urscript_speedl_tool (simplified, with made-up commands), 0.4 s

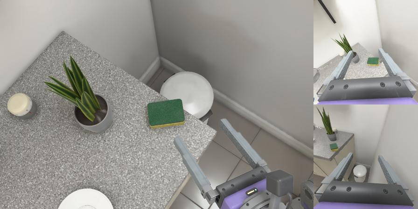R 393 548 408, -85 34 41, 43 0 90, 80. L 36 511 133, -45 31 84, 89 24 39, 80. Camera 1665, -8 93 35, 100 9 0

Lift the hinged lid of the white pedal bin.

right: speedl(in_tool([-0.037, 0.000, 0.013, 0.00, 0.00, 0.00]), a=5)
right: rq_move(0)
left: speedl(in_tool([-0.038, 0.010, 0.013, 0.00, 0.00, 0.00]), a=5)
left: rq_move(0)
